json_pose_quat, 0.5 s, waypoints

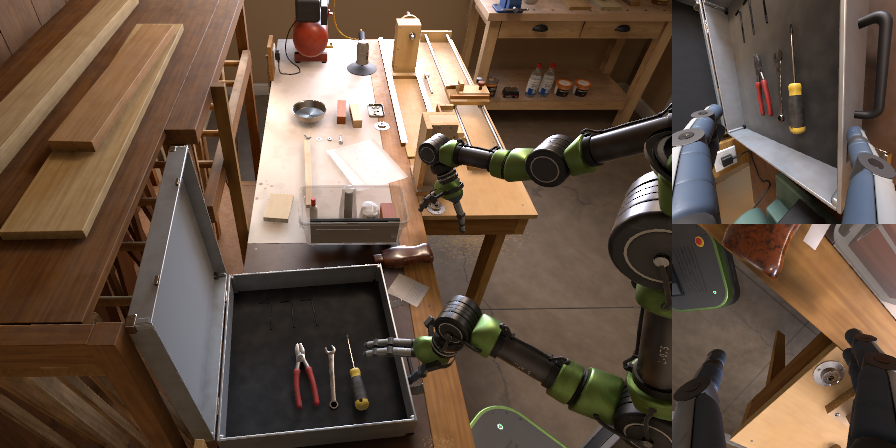R 600 -221 85, 0 0 -100, 100 0 0, 126, tips 0 -75 146, 12 74 147, -12 74 147. L 384 315 122, 60 41 -69, -56 -40 -73, 126, tips 0 79 144, 12 -74 147, -12 -74 147. Camera 98 817 1108, 49 -53 -69, -73 -69 1
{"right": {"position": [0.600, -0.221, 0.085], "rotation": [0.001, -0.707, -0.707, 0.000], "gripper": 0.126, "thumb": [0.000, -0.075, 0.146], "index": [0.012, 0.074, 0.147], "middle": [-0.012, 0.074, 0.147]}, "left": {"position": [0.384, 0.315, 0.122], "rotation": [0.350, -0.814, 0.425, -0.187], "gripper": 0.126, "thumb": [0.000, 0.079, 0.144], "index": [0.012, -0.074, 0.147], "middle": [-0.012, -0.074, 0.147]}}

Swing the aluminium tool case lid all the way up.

{"right": {"position": [0.599, -0.221, 0.085]}, "left": {"position": [0.387, 0.320, 0.123], "rotation": [0.360, -0.808, 0.426, -0.189], "gripper": 0.115, "thumb": [0.000, 0.062, 0.150], "index": [0.012, -0.074, 0.146], "middle": [-0.012, -0.074, 0.146]}}
